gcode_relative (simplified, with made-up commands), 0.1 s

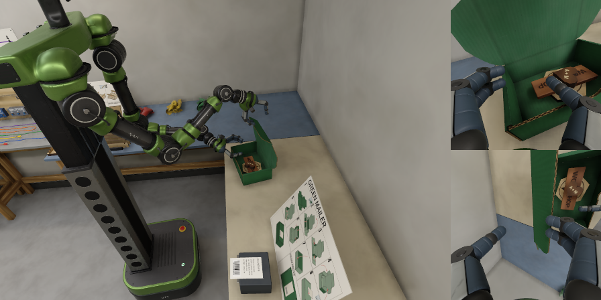R 709 52 304, 46 5 -89, -88 -9 -46, 63, tips 0 -41 141, 12 39 142, -12 40 142. L 617 109 94, 97 -14 -21, -21 -93 -32, 64, tips 0 41 140, 12 -40 141, -12 -40 141. Base. Camera 458 -985 992, 5 77 -63, 99 -14 -10

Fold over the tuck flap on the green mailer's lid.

T1 G91 G1 X0.0 Y0.0 Z0.0 A0.0 B0.0 C0.0 S66.8
T2 G91 G1 X0.0 Y0.0 Z0.0 A0.0 B0.0 C0.0 S66.1
